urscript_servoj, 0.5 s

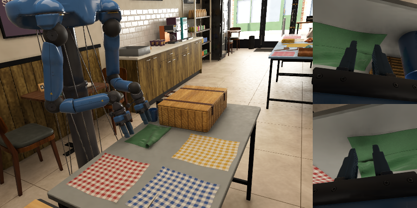R joints -36 -19 116 -11 -81 37, 345 -74 840, 33 0 -94, 0 100 0, 33. L joints -27 -22 118 -9 -79 27, 351 115 840, 33 0 -94, 0 100 0, 34. Torso joints 740. Base. Camera 1115 -1030 1451, -49 80 -34, 87 49 -7
servoj([-0.6369, -0.3290, 2.0224, -0.2004, -1.4220, 0.6437]) # right
rq_move(166) # right
servoj([-0.4734, -0.3759, 2.0542, -0.1575, -1.3758, 0.4767]) # left
rq_move(163) # left
set_torso([0.740])
set_base([0.000, 0.000, 0.0000])

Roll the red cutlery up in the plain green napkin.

servoj([-0.6337, -0.3362, 1.9542, -0.2044, -1.3382, 0.6577]) # right
servoj([-0.4585, -0.3818, 1.9844, -0.1577, -1.2919, 0.4748]) # left
rq_move(172) # left
set_base([0.000, 0.000, -0.0002])
